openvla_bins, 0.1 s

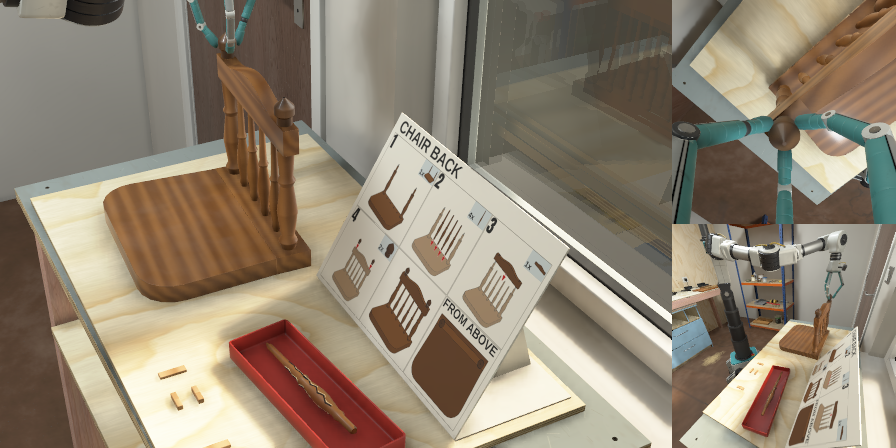R -185 -311 1819, 0 84 54, -74 36 -57, 27, tips 0 -19 199, 17 9 199, -17 11 199. Base. Camera 1018, 0 -84 -54

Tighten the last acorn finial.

128 128 128 128 164 151 16 128 128 128 128 128 128 128 128 128 128 128 128
